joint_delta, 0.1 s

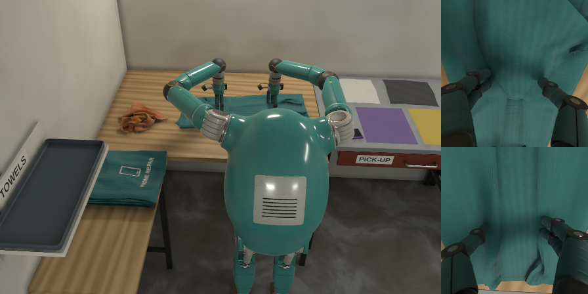R joints 116 31 -86 59 98 -82 44, 615 -24 823, 0 0 -100, 99 14 0, 84, tips 0 -51 146, 12 50 147, -12 50 147. L joints 95 65 -62 87 87 -91 -128, 578 253 837, 1 0 -100, 99 15 1, 79, tips 0 49 146, 12 -47 147, -12 -48 147. Torso joints 385. Base. Camera -1267 160 2074, 77 3 -63, 5 -100 0

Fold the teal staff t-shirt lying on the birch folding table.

R499499500499499501500501t500500500i500500500m500500500 L499499500500499501500501t500500500i500500500m500500500 B500500500
